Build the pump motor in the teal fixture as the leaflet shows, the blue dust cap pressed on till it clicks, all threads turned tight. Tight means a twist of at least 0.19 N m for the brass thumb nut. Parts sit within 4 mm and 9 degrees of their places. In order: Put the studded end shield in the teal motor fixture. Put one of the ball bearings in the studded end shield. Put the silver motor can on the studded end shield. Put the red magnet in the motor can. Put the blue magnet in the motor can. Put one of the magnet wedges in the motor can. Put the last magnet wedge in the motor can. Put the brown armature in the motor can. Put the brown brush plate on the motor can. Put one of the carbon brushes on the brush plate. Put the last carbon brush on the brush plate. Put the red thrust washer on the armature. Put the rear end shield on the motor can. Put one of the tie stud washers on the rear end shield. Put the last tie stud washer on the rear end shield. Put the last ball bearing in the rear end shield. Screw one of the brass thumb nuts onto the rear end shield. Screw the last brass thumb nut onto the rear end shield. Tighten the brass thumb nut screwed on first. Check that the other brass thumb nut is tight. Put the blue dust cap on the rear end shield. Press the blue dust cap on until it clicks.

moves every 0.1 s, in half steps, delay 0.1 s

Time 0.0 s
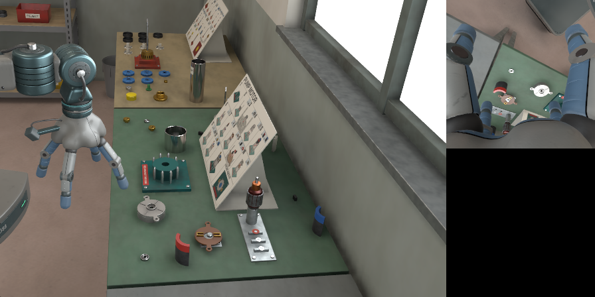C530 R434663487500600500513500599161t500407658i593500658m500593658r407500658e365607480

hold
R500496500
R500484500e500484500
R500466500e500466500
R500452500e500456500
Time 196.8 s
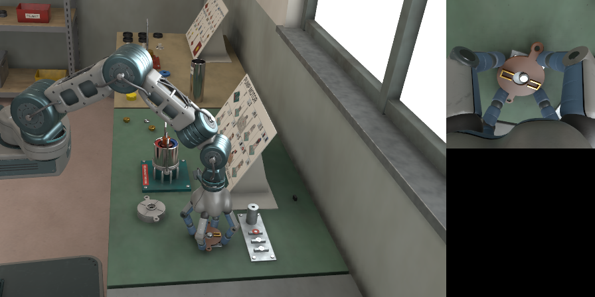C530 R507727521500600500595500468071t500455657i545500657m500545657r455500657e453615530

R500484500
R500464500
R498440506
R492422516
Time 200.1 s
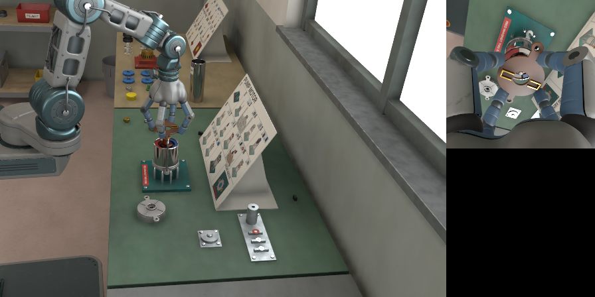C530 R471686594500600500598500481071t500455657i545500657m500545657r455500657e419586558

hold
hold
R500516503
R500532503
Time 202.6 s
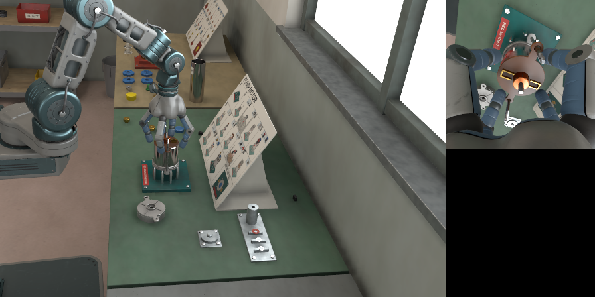C530 R471697594500600500598500481083t500449657i551500657m500551657r449500657e424589561

R500466500
R500454500
R500448500
R499452502
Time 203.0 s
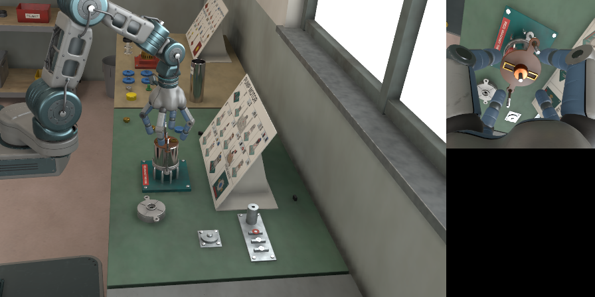C530 R471689594500600501598500480083t500449657i551500657m500551657r449500657e421587558

R499472502
R500490500
hold
hold
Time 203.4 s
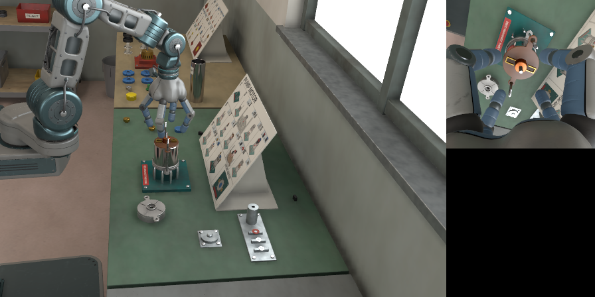C530 R471684594500600501598500481083t500449657i551500657m500551657r449500657e419586557

hold
hold
R500502500
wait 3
R502486510498498499500t500512500i488500500m500488500r512500500
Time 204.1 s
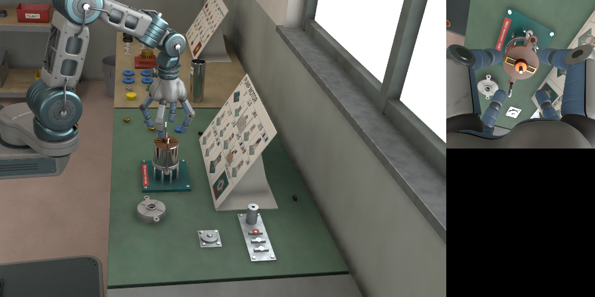C530 R471684594500600500598500481083t500449657i551500657m500551657r449500657e419586557

R505474525
R512476551500494500500t500512500i488500500m500488500r512500500
R521486576500490500500t500512500i488500500m500488500r512500500
R525502595500488500500t500511500i489500500m500488500r512500500
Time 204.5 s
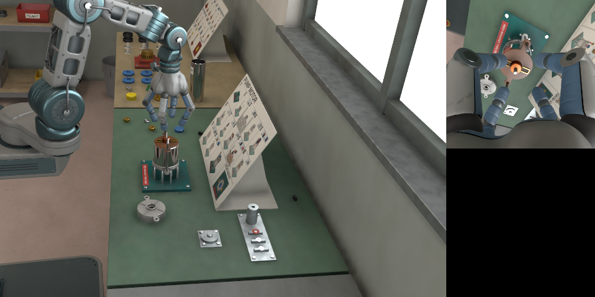C530 R472680600500600500599500483061t500460657i541500657m500540657r460500657e420586559

R523514604500488500500t500512500i489500500m500488500r512500500
R522524606500488500500t500512500i488500500m500488500r512500500
R521532605500488500500t500501500i497500500m500498500r502500500
R518538602501488498500t500510495i484500493m500484493r516500493
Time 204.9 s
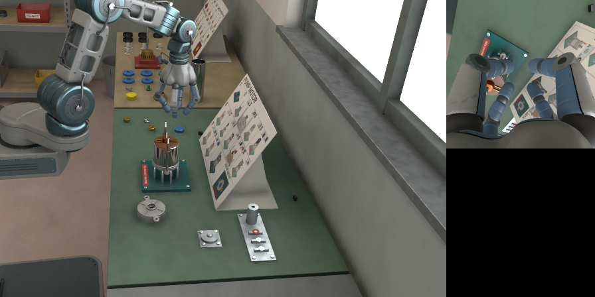C530 R476682618500600500600500491037t500473657i530500657m500529657r471500658e430590575

R514542599501488498500t500503500i496500500m500496500r505500500
R513544598501486498500t500511496i484500493m500484493r516500493
R513546601501486498500t500520489i471500482m500471481r529500481e532550581
R514546599501488498500t500498502i503500503m500503503r496500503e530552581
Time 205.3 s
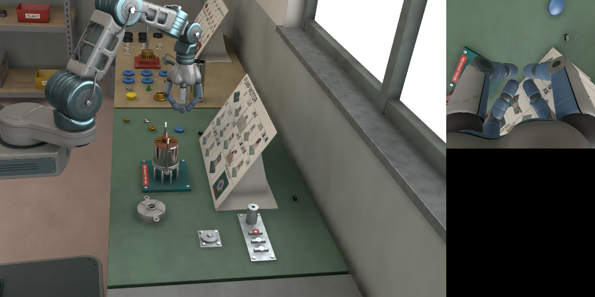C530 R480691642499600499600501501017t500481656i518500655m500517655r483500655e438597593

R517544596t500503499i494500498m500493497r507500497
R528538590501502498500t500490505i511500506m500511506r489500506
R537532574501512498500t500494503i508500504m500508504
R539522547501520498500
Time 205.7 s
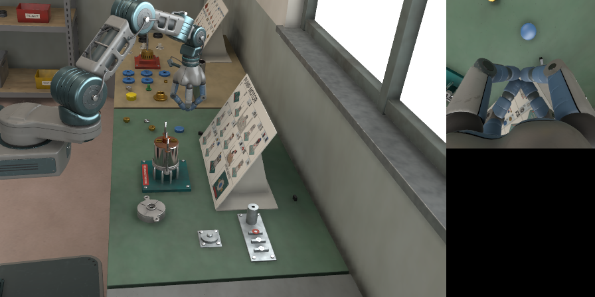C530 R484701663499600499600501506008t500486654i512500653m500512653r489500653e445608610

R535512523501522498500
R528506507501520498500
R520506501501514498500
R516508500501512498500
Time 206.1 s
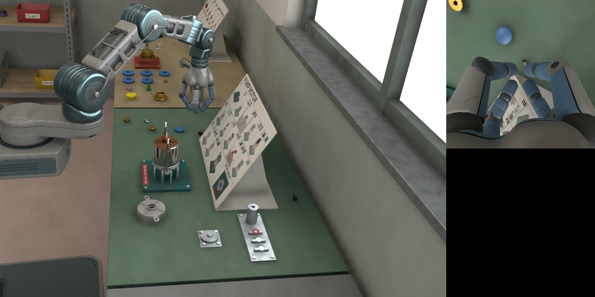C530 R492704670500600499600500491022t500479657i520500657m500520658r480500657e449615618

R513510500501510498500
R511516499500510500500
R511522499500508500500
R508532499500506500500
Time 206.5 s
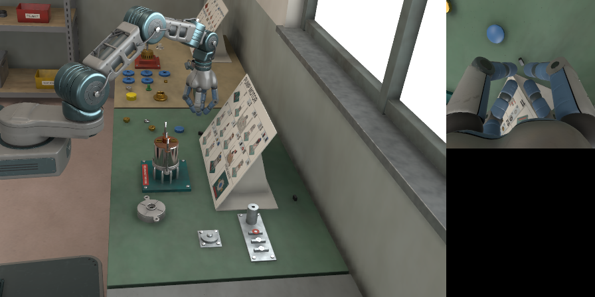C530 R495707670500600500599500483022t500479657i520500657m500520658r480500657e451617619

R504536498
R501524498
R500510500
R500500500
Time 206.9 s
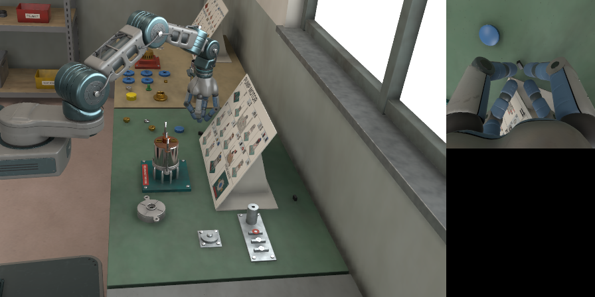C530 R496713670500600499598500480022t500479657i520500657m500520658r480500657e452620620

hold
hold
hold
R501514498499504502500
R502530494497508500500
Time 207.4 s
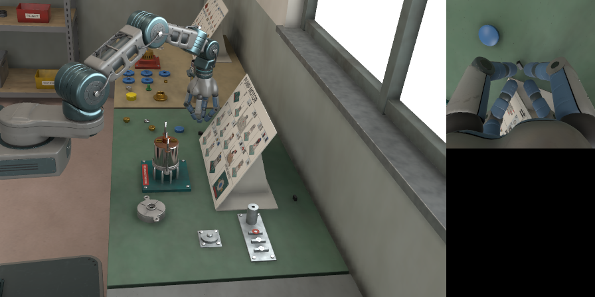C530 R496713670500600500598500480022t500479657i520500657m500520658r480500657e452620620

R502538494496508499500
R502536494496508499500
R501536496
R502538494499502502500
